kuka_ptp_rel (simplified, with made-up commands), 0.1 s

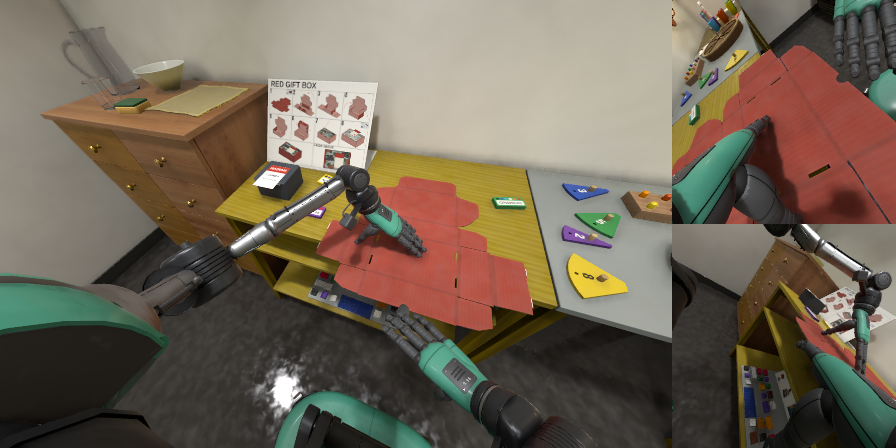R joints -13 46 -30 133 35 -34 -18, 297 -48 676, 15 23 -96, 51 82 27, 96, tips 15 -12 123, 27 143 97, 4 153 102, -18 145 98, -38 123 85. L joints 53 28 -45 85 67 -79 -49, 533 95 723, -1 15 -99, -11 98 15, 96, tips 15 13 123, 27 -146 94, 4 -158 97, -18 -147 96, -39 -125 83. Torso joints 180. Base. Camera 167 33 1222, 60 30 -74, 37 -92 -8

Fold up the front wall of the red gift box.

R: PTP_REL {A1 2.71, A2 -0.79, A3 -1.19, A4 -2.18, A5 1.50, A6 0.09, A7 -0.85}
L: PTP_REL {A1 0.10, A2 -0.12, A3 -0.16, A4 -0.42, A5 -0.12, A6 0.03, A7 -0.24}
L: SET_middle({middle_x -0.9, middle_y -1.3, middle_z -2.2})
